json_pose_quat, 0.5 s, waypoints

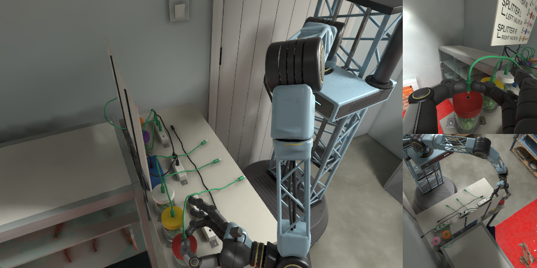R 769 326 983, 71 -70 -8, -70 -71 0, 5, tips 0 -17 159, 30 94 176, 0 11 161, -30 95 176. Camera 910 665 1678, -36 -65 -67, -88 47 1
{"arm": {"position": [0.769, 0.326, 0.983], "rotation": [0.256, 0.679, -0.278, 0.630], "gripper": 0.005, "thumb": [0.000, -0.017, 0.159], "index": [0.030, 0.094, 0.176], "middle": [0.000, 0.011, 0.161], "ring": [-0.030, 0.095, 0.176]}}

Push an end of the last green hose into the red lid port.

{"arm": {"position": [0.769, 0.326, 0.970], "rotation": [0.253, 0.687, -0.281, 0.621], "gripper": 0.000, "thumb": [0.000, 0.001, 0.147], "index": [0.030, 0.095, 0.176], "middle": [0.000, -0.017, 0.141]}}
